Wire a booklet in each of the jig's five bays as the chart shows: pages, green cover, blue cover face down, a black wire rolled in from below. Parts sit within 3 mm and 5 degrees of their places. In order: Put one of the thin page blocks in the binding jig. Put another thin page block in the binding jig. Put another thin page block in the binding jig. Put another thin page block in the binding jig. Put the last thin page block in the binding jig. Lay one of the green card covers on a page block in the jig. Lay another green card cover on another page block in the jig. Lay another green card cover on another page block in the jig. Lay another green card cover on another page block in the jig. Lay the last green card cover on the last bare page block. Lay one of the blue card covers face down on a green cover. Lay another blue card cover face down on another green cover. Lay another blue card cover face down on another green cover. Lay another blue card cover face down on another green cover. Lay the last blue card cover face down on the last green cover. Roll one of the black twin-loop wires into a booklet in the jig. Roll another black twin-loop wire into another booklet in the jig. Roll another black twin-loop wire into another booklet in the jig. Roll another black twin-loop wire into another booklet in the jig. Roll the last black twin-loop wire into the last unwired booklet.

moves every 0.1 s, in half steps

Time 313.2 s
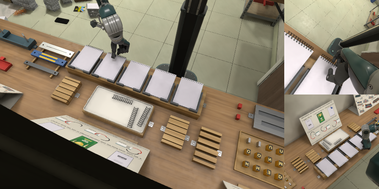C560 R465685410483590461535543583013t517528606i517567608m506543574r490541566l478539559e442605477

R504492502
hold
hold
R502498501
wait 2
R503500499
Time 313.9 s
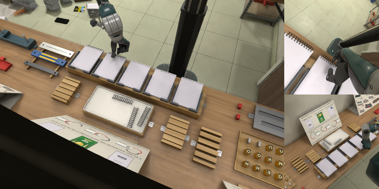C560 R465684410483590461535543583013t517528606i517567608m506543574r490541566l478539559e441604477

R503502499
R503504499
R502506501
R502506501
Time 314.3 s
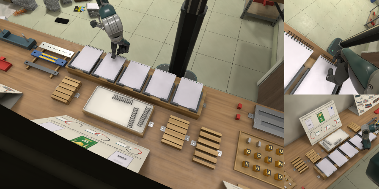C560 R465685410483590461535543583013t517528606i517567608m506543574r490541566l478539559e442605477

R504504502
R504498502
R504494502
R502490501
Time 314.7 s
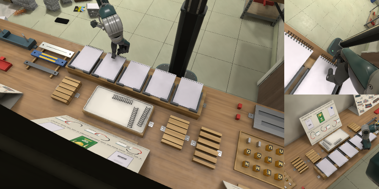C560 R465685410483590461535543583013t517528606i517567608m506543574r490541566l478539559e442605477

R502490501
hold
hold
hold
R504492502
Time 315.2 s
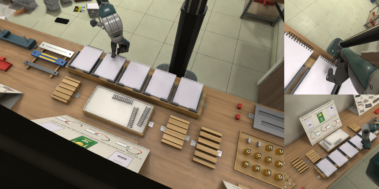C560 R465684410483590461535543583013t517528606i517567608m506543574r490541566l478539559e441604477

R504484502500502500500
R504462500500510496500
R507444495500520491500t500498500i500502500
R510440485500538482500
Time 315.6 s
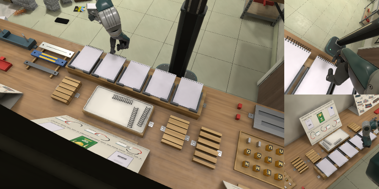C560 R465677409484591462543542580013t517527606i517567608m506543574r490541566l478539559e441602478

R512446475499554475500t500498500i500501500
R514458467500564473500
R514468462500568473500
R515478460500568473500
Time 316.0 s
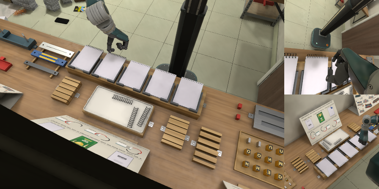C560 R468667401486594469585527546015t517526606i517568608m506544574r490541566l478539559e440600479

R513484460500568476500e499496502
R514488456500570476500
R515492454500570478500
R515496454501570479500
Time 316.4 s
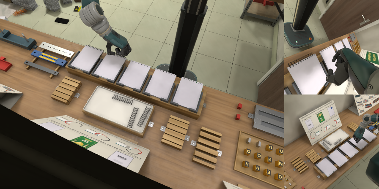C560 R471665392489597477599510496015t517526606i517568608m506544574r490541566l478539559e440600479

R513498453502570481500
R514502451501572483500
R514504451501572483500
R514506451503572484500
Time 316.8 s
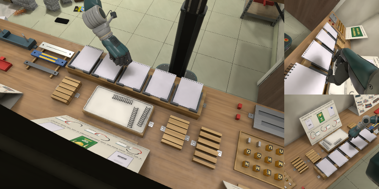C560 R473665381493598484584497445015t517526606i517568608m506544574r490541566l478539559e441602478

R513508449504572487500e501506485
R514512447503572488500
R514514447503572488500
R512518446504572491500
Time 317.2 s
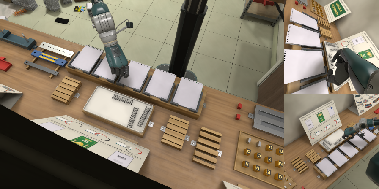C560 R475668371496599490549493413015t517526606i517568608m506544574r490541566l478539559e442606473

R511522445506574492500
R510526443505574494500
R506532441506574496500
R504540440508568497500
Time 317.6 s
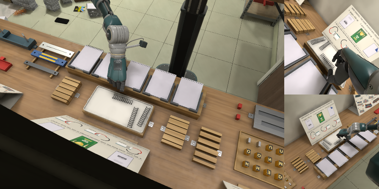C560 R477675357500600498490498401015t517526606i517568608m506544574r490541566l478539559e447618462

R502546441505558498500
R502542454504540500500
R500530471504520502500
R499514488501508503500
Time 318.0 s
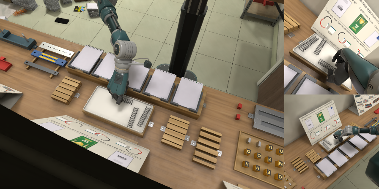C560 R477683349501600501466501406015t517526606i517568608m506544574r490541566l478539559e456627450

hold
R502500501
hold
R502500501
R500506500505500498500
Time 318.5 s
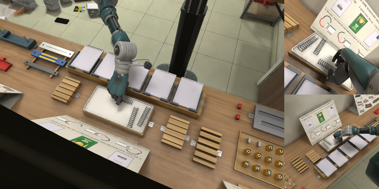C560 R476683348501600501466501406015t517526606i517568608m506544574r490541566l478539559e456627450

R497514501513500495500
R496522500519500493500
R496530500520502494500
R497524501513502495500
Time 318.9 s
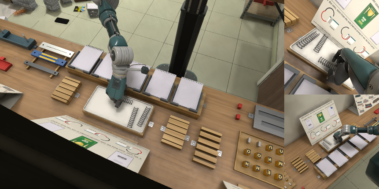C560 R475687349505599511465512407015t517526606i517568608m506544574r490541566l478539559e458627445

R501516503505500498500
hold
hold
Rt501502500i500497500
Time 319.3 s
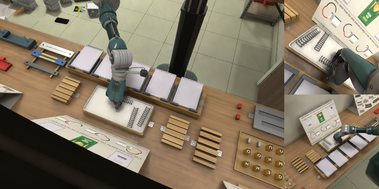C560 R475690349506599515465516408015t517526606i517568608m506544574r490541566l478539559e459628444

Rt501505500i501495500
hold
Ri500495500
Ri500495500
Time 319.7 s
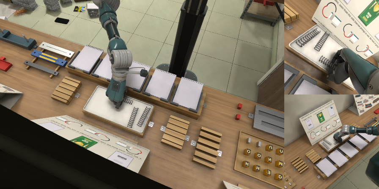C560 R475690349506599515465516408009t518530606i518564608m506544574r490541566l478539559e459628444

Rt500501500i500495500
Rt499499499i500499499
Rt500500499m500500497r500500498l501500498
Rt500503499i500498499r500500497
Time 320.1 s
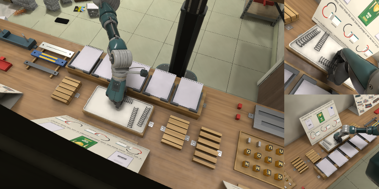C560 R475690349506599515465516408008t517529606i518561608m506544574r490541566l478539559e459628444

Rm500500497l501500497
Rm500500497r500500497
Rm500500497l500501498
Rr500501498
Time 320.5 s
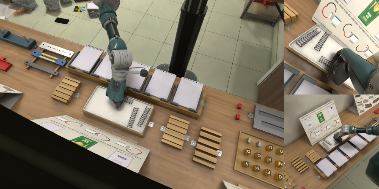C560 R475690349506599515465516408007t518531607i518561608m506544569r490541562l479540556e459628444

R502498501
R502490501
R505480504e491488500
R518462518499500502500
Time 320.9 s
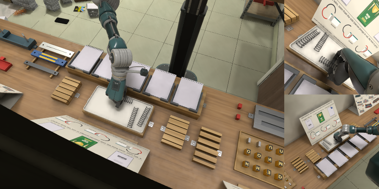C560 R475688349506599515465516408007t518531607i518561608m506544569r490541561l479540555e458627444

R532448535
R549448555497502501500
R563458572495502502500
R573472584495502502500
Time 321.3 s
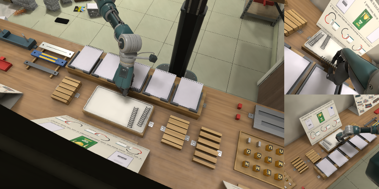C560 R483679358505599513465514408007t518531607i518561608m506544569r490541561l479540555e454625452

R576484587496502500500e493506543
R578496588496502500500e497510539
R576504587496502503500e502516537
R571512583496502503500e510522534
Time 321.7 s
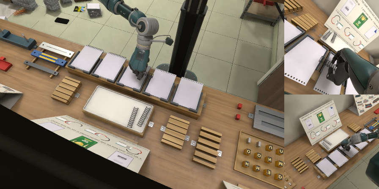C560 R501677379504600508463509408007t518531607i518561608m506544569r490541561l479540555e454628461

R562516574497502501500e511522532
R545516555498502499500
R526514534
R513508515500500500500
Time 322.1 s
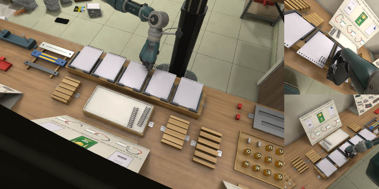C560 R510680391504600506461507408007t518531607i518561608m506544569r490541561l479540555e456632466

hold
hold
R502500501
hold
R504504502
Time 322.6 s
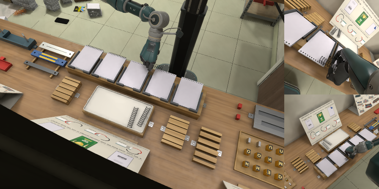C560 R511681391503600506462507408007t518531607i518561608m506544569r490541561l479540555e456632466

R504510502
R504516500
R504520500
R504518502
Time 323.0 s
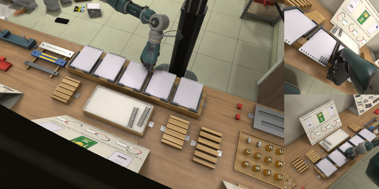C560 R511684391503600507462507408007t518531607i518561608m506544569r490541561l479540555e457633467

R502510501t500501499
Ri500499500
R502500501t500499500i500501500
Rt500498500
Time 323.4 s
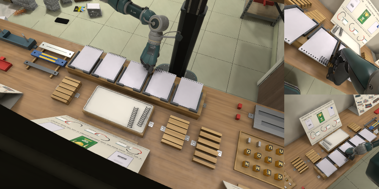C560 R511686391504600507462507408008t518530607i518562608m506544569r490541561l479540555e457634467

Rt500497500i500502499
Rt500497500i500503500
Rt499495500i499506500m500500502r500500502l500500501
Rt499497500m500500504l500500502
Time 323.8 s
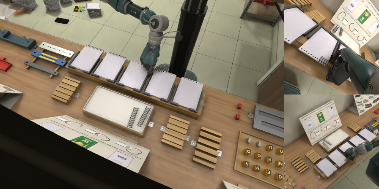C560 R511686391504600506462507408014t517526607i517567608m506543570r490541562l478540556e457634467

Rm500500504
Rm500500503r500500502l500500502
Rm500500502r500500502
R503492499
R504482502499498502500r500500502l500499501
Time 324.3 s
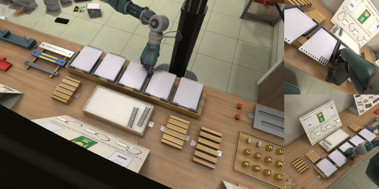C560 R511685391503600506462507408016t517525607i517569608m506543574r490541564l478540558e457634467

R505470504492488503500r500499501
R506464510484474506500t500502500i500498500r500499501l501499501
R508466515476458513500t500503499i500497499m500500499r500499500l501500500
R508474520469444518500t500502500i500498500m500500501r500500501l501500501
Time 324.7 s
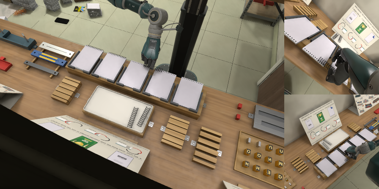C560 R511679392499600498474498403015t517526607i517568608m506543574r490540566l479539559e453629471

R511484519466436524500t500502499i500498499m499500500r500500499l501500500e465446554
R511490519466436528500t501500500i500501500m500500501r500500501l500500501
R510494516469438532500i500501500
R509496513472438535500i500501500
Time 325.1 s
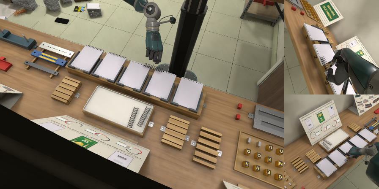C560 R513675395485594468529473408013t518528606i517567608m506543574r490540566l479539560e448619482

R509498513472440540500
R509500513474444545500
R507502512477446549500t499500500
R506502510478450551500
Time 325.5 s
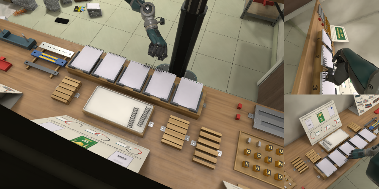C560 R514675397476578443573476436013t518527606i517567607m506543574r490540567l479539560e446614486

R506502510480454557500
R506504510480456561500
R507506508481460564500e494494480
R507508508484464566500e499502475
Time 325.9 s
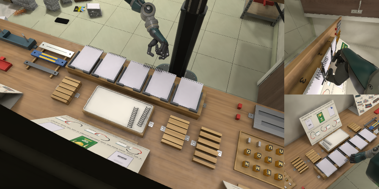C560 R514675398468555423594508466013t517527606i517567607m506543574r490540567l479539560e445612483

R506508505485470568500e503512475
R506508505484474570500e507522472
R505510504485478573500
R505512504486484575500
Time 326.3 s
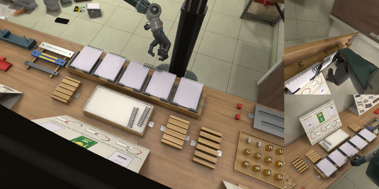C560 R515676398463527411583553481013t517527606i517567607m506543574r490540567l479539560e446617477

R505514504486488575500
R504514502488492576500
R503516499488500576500
R502518496486504575500e550564460
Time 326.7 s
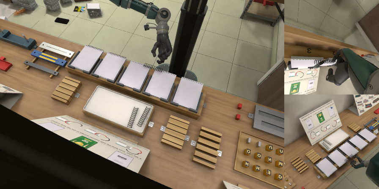C560 R515678398462496408543588478013t517527606i517567607m506543574r490540567l479539560e454630469

R501522494487508574500e554560461
R499524488488512567500e556556467
R498522490489510550500
R497516492493508532500
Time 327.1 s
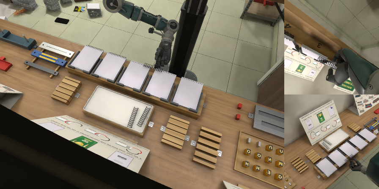C560 R514682396464469412496595469013t517527606i517567607m506543574r490540567l479539560e465641462

R500510496497504516500
hold
R502500501
hold
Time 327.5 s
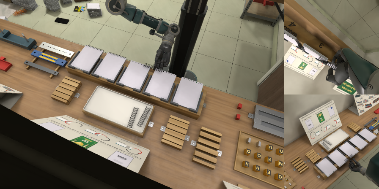C560 R514683396465466413488594468013t517527606i517567607m506543574r490540567l479539560e467643461

hold
R500500496500502500500
R496502489
R493502481501502503500
R492502479
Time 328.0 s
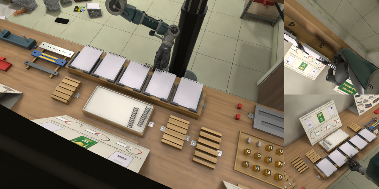C560 R513684393464466413487594468013t517527606i517567607m506543574r490540567l479539560e467643460

R495500482
R497500488
hold
hold
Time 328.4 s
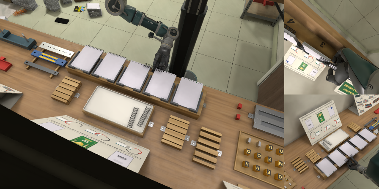C560 R512684390464466413487594468013t517527606i517567607m506543574r490540567l479539560e467643459

hold
Rt500505500i500495500
hold
hold
Ri501495500
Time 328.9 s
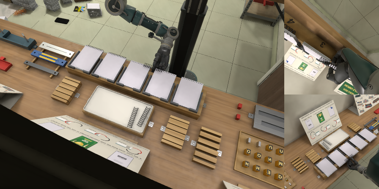C560 R512684390464466413487594468006t517532606i518563608m507543574r490540567l479539560e467643459

Ri501495500
Rt501501500i501495500
Rt500503500i500495500
Ri500495500
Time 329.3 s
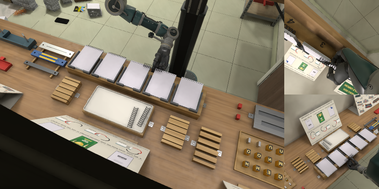C560 R512684390464466413487594468003t517533606i519558608m507543574r490540567l479539560e467643459

Rt500500499i500499499r500500499l500500499
Rt501501499i501498498m500500497r500500497l500500497
R504496502
R503492504t501503499i501497499m500500497r500500497
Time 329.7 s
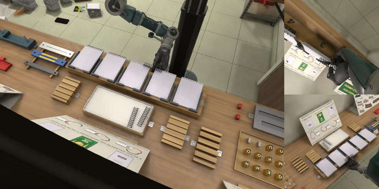C560 R512683391464466413487594468002t517533607i519557608m507543572r490540564l478539558e467643459

R501484507502500501500i500497499m500500497r500500497l501501498
R499476511505500498500
R490476515519500493500
R475484519536500486500e454456513
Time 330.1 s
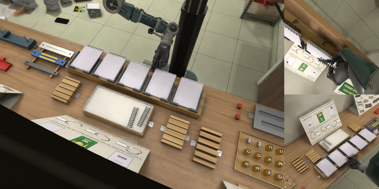C560 R511680393464473411489596475002t517533606i518557608m507543569r490540561l479540556e463640461

R461490521549500481500
R452492521553502481500
R457494520552500480500
R465494517546500482500
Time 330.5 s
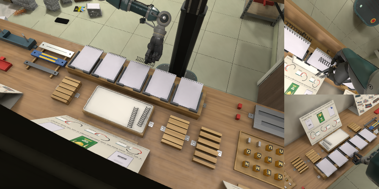C560 R502679397462508408502600507002t517534606i518557608m507543569r490540561l479540556e452626465

R473494514538500485500
R482496509525500490500
R491498505513500495500
R499500502
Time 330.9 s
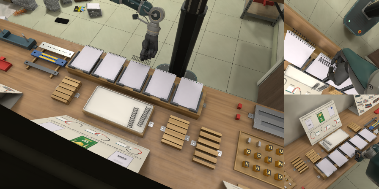C560 R497679399464534413512594531002t517534606i518557608m507543569r490540561l479540556e447618467

hold
hold
hold
R504506506501500498500
R506512512502498496500
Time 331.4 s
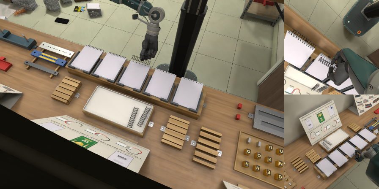C560 R497680399464534413512594532002t517534606i518557608m507543569r490540561l479540556e447618467

R508522520504496495500
R510530520505496494500
R507534514505498494500
R504532506506498496500
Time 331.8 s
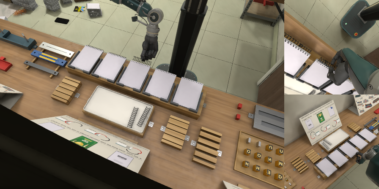C560 R498686403468539414516592535002t517534606i518557608m507543569r490540561l479540556e447618469

R502522496505498498500
R499510488
R498502486
R498500490
